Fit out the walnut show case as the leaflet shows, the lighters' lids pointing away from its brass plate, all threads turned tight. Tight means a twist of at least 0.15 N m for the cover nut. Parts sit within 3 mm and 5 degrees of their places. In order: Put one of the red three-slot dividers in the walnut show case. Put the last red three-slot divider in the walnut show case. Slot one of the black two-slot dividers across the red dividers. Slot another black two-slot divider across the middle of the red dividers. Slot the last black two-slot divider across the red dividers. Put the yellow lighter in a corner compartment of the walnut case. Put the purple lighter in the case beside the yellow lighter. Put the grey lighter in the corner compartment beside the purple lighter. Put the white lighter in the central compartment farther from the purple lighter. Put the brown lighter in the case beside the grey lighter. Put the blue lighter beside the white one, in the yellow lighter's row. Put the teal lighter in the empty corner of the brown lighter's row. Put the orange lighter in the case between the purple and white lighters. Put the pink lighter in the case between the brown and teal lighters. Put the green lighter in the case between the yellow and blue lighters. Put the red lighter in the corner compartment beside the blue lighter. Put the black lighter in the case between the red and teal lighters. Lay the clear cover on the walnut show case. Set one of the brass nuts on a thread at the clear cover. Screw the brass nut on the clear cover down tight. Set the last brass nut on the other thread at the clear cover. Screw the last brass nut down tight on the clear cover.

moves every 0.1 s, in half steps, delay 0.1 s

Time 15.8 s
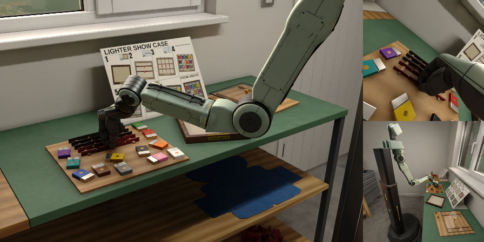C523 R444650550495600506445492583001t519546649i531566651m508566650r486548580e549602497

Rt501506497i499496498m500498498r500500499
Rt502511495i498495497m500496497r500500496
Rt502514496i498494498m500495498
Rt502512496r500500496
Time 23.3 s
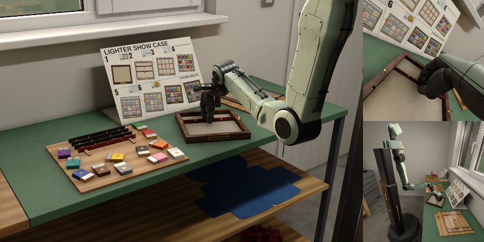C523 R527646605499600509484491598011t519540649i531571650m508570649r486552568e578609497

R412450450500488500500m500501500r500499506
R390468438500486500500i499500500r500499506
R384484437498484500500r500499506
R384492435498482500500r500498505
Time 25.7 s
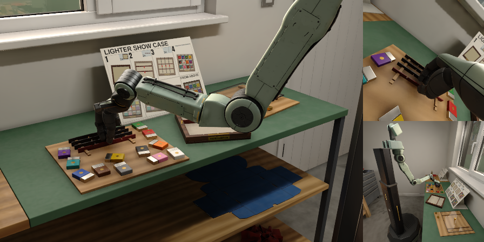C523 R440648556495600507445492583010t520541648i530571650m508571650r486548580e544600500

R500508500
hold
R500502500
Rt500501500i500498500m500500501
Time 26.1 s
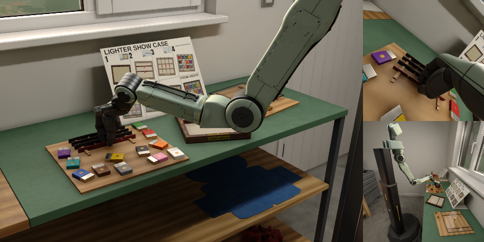C523 R440650556495600507445491583010t520541648i530571650m508570649r486548580e544600500

Rt500504500i500495500m500496501
R500502500
Rt500504500i500495500m500495500
Rt500504501i500495500m500494500
Rt500504500
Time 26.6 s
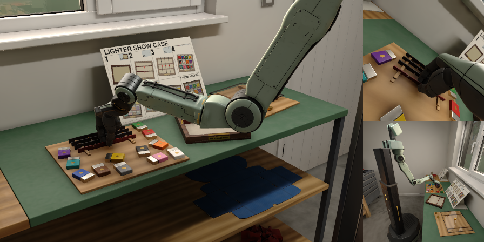C523 R440650556495600507445491583001t520545649i531566650m508566650r486548580e544600500

Rt500503499i500498499m500498499
Rt501508496i499497498m500497497r500500497
Rt501512495i498495497m499495496r500500496
hold
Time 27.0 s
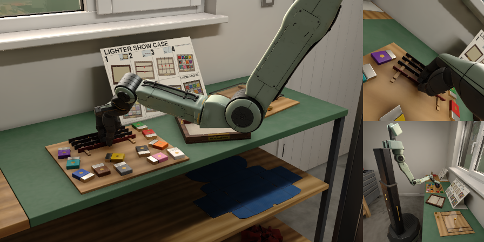C523 R440650556495600507445492583000t520546648i531564650m508564650r486548578e544600500

Rt501512496i499493498m499494497r500500496
hold
Rr500500497
R500494500r500501497
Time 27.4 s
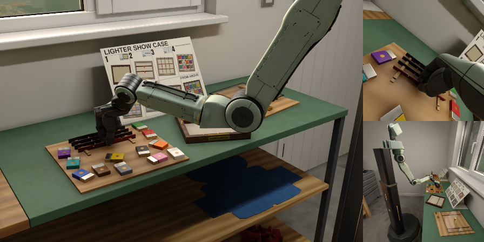C523 R440650556495600507445491583000t520547648i531564650m508564650r486548573e544600500

R502470500
R512444503500502500500r500501497
R550436518500506500500
R590444534500512498500r500501497
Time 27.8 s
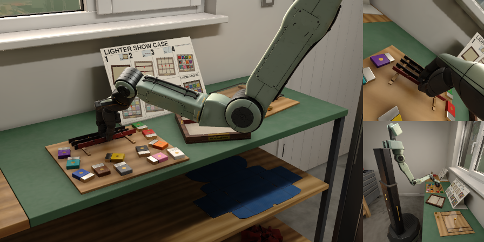C523 R443642556495600507446491584000t520547648i531564650m508564649r486549570e547601500

R613464541500514498500
R620482545502516498500
R624494544502516498500r500502499
R624496544502516498500
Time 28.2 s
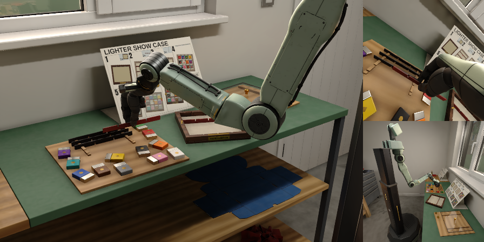C523 R471635566496600508456491589000t520547648i531564650m508564649r486551568e562606497

R626498544500516496500
R624500546500518496500
R624504546502518498500
R624506544502516498500
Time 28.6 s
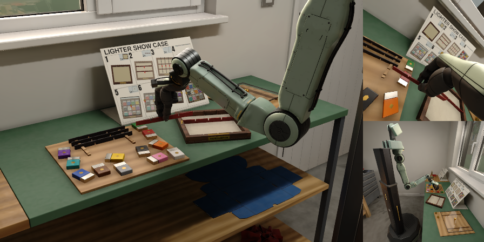C523 R494634575498600508466491594000t520547648i531564650m508564649r486552567e576609493

R626508544502516496500
R624512544502516496500
R611520540502516498500
R590526534502514498500
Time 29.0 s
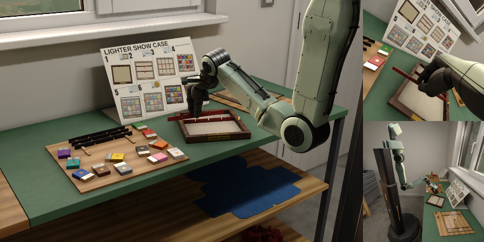C523 R521636584499600509477491597000t520547648i531564650m508564649r486552567e584609486

R557532522
R523534507
R504522502502502498500
R500508500
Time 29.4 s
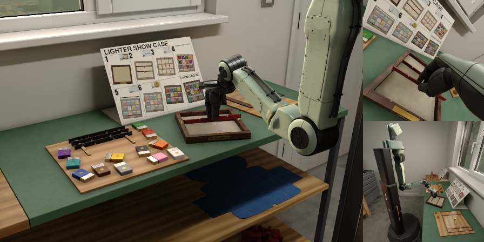C523 R531643588501600509481491598000t520547648i531564650m508564649r486552567e585609484

hold
hold
R502506502500500502500
R502510504500502504500
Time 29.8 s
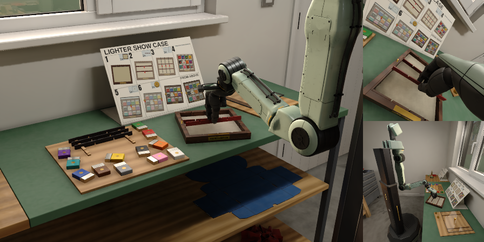C523 R531643588501600510482491598000t520547648i531564650m508564649r486552567e586609483

R500510502
R500506500
R500502500
R500502502
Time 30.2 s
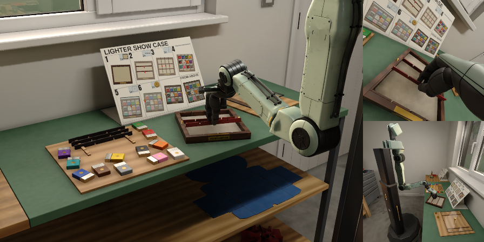C523 R531645589499600510483490598000t520547648i531564650m508564649r486552567e586609483

R500502500t502512496i498493497m500495498
R502500498
R500500498
R500504500
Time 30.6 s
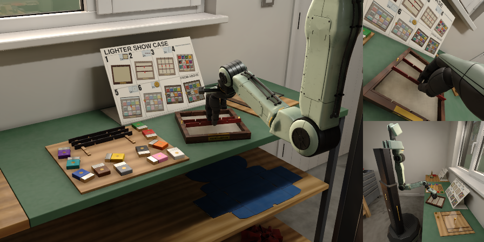C523 R531645589499600510483490598000t520547648i531563650m508564650r486552567e586609483

R498506500
R498504500
R498504500498500502500
R498506500
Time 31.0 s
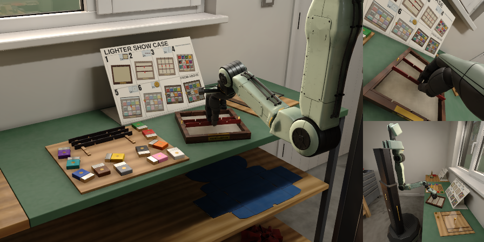C523 R531646589499600510483490598000t519547648i531563650m508564650r486552567e586609483

hold
R498506500500498500500
R498506498500500500500
R500508498
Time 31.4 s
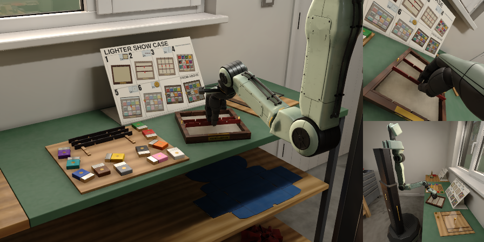C523 R531646589498600509483490598000t519547648i531563650m508564650r486552567e586609483

hold
R500510498
hold
R500510500498500500500
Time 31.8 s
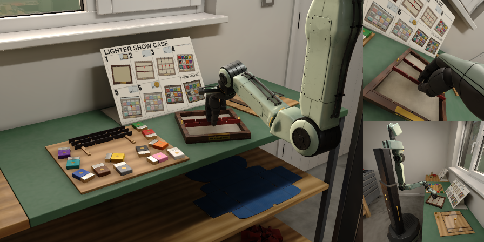C523 R531646589498600510483490598000t519547648i531563650m508564650r486552567e586609483

hold
hold
R502508498498500504500
R502508500499502506500t503511497
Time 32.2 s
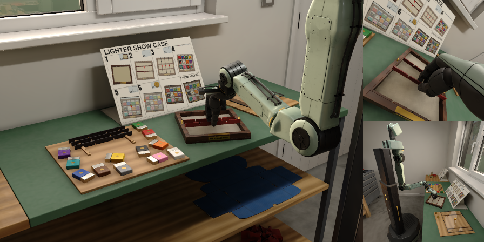C523 R531646589497600509483491598000t519547648i531563650m508564650r486552567e586609483

hold
R500508500500502500500
R500508500500502498500
R500510500500502496500
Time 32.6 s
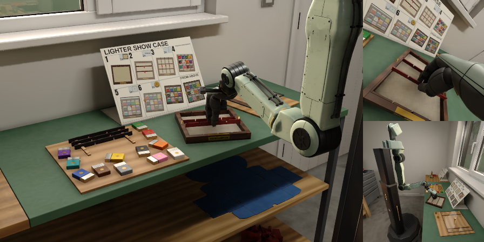C523 R531646589495599509485490598000t520547648i531563650m508564650r486552567e586609482

R500510500500500496500
R502510500
hold
R500510500
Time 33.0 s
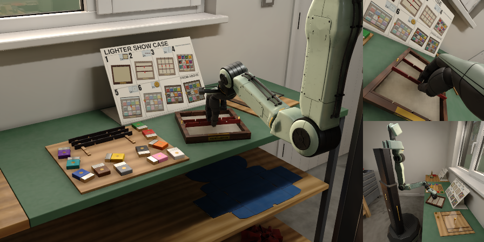C523 R531646589497600509485490598000t520546648i531563650m508564650r486552567e586609483

R500510500
R502510498
R502512498
R500512500500500498500
